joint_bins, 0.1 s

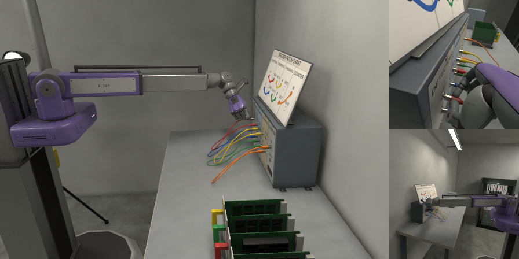R joints -18 85 277 -47 -79 130, 872 107 131, 50 -5 -86, -9 -100 1, 0, tips 16 37 105, 19 55 104, 7 32 69, -8 29 64, -17 31 56. Torso joints 704. Base. Camera 638 -1114 589, -2 93 -37, 100 0 -5

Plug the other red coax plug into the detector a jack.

129 128 129 128 128 128 0 128 128 128 128 128 128 128 128 128 128 128 128 128 128 128 128 128 128 128
